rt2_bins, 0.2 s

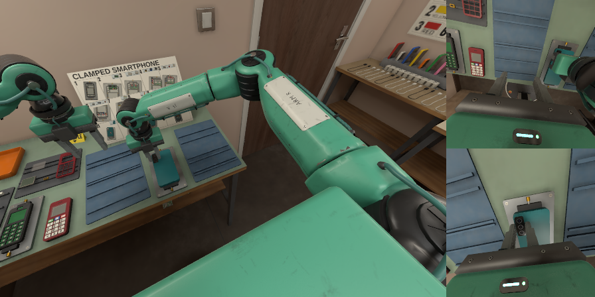R 611 30 40, 0 0 -100, -1 -100 0, 21. L 574 170 193, 0 0 -100, 0 -100 0, 58. Base. Camera 127 -33 551, 60 -29 -75, -44 -90 0

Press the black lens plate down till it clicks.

0 128 128 134 128 128 128 178 128 128 128 128 128 128 120 128 128 128
